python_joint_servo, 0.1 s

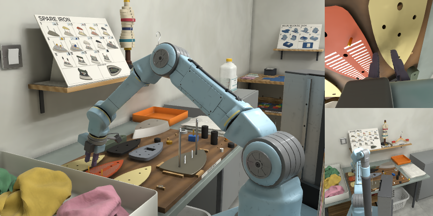R joints 80 54 18 82 -35 37 -83, 293 -612 46, 11 -25 -96, 37 -89 27, 25. Torso joints 525. Base. Camera 686 522 513, -51 -83 -22, -85 52 0
arm.servo_j([1.397, 0.943, 0.318, 1.434, -0.611, 0.644, -1.449])
arm.gripper.move(0.025)
torso.move(0.525)
base.move(0.000, 0.000, 0.000)

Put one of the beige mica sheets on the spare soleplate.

arm.servo_j([1.395, 0.959, 0.315, 1.420, -0.612, 0.639, -1.449])
